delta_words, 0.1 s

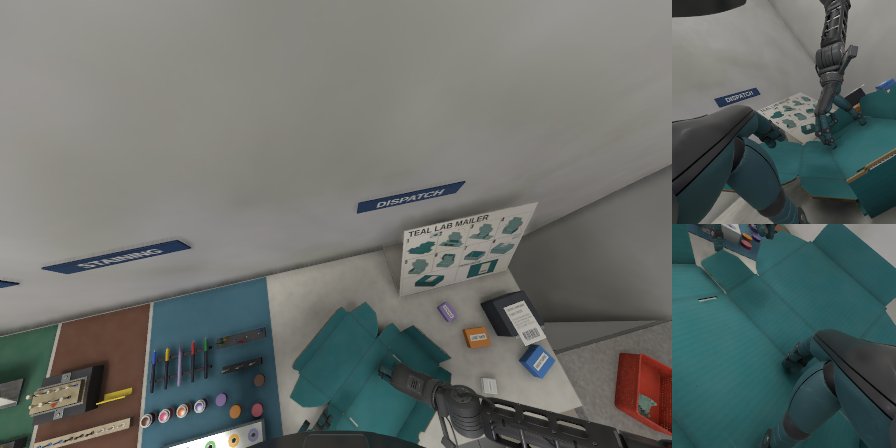R 191 845 -147, -1 100 -1, -91 0 41, 88, tips 15 -5 125, 23 100 125, 8 96 123, -10 41 65. L -50 789 -246, 46 72 52, -47 70 -54, 96, tips 15 11 123, 23 -104 125, 6 -104 126, -10 -40 66. Base. Head 0 66. Camera 860, 0 91 41, 100 0 0

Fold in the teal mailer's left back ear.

R right 4 down 9 away 1 tipnear 1 tipright 2 open 1t500501500i500500500m498503502r500500500 L right 9 down 13 away 11 tipaway 0t500500500m500500500r500500500 B500500500
